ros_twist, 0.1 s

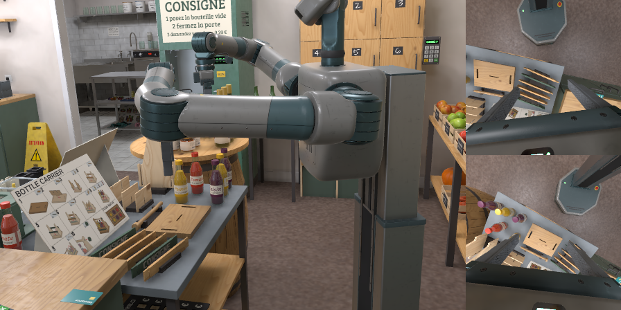R 383 -407 403, 0 0 -100, 0 100 0, 128. L 520 -67 333, 0 0 -100, 0 100 0, 128. Base. Camera 444 1242 724, -8 -96 -28, -99 10 -5

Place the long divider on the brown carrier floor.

right_twist: {linear: {x: 0.000, y: 0.000, z: 0.000}, angular: {x: 0.00, y: 0.00, z: 0.00}}
right_gripper: {position: 0.128}
left_twist: {linear: {x: 0.001, y: 0.005, z: 0.007}, angular: {x: 0.00, y: 0.00, z: 0.00}}
left_gripper: {position: 0.128}
cmd_vel: {linear: {x: 0.199, y: -0.155}, angular: {z: 0.04}}
